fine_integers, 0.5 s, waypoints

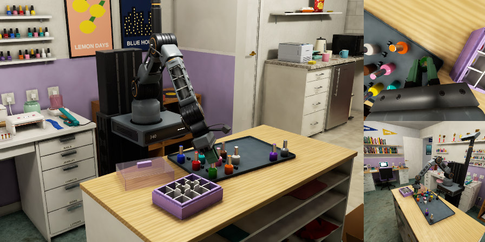R 593 -74 86, 36 24 -90, 54 -84 0, 15. Base. Camera 1461 -971 622, -72 62 -30, 65 76 0
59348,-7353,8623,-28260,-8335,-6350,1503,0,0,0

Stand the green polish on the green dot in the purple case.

60425,-11424,15286,-28789,-7121,-6492,0,9,0,3
